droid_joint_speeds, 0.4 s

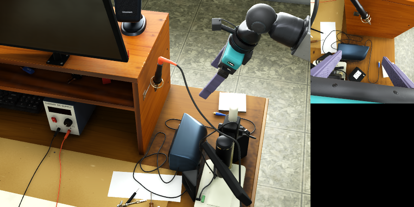R joints 47 108 158 -7 -81 1, 553 -579 314, 22 -41 -88, -76 -64 11, 118. Torso joints 567. Camera 1164 249 1149, -34 -66 -67, -87 49 -4

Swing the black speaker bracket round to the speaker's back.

[0.10, -0.14, 0.048, 0.19, -0.20, 0.84, 0.08, 0.000]
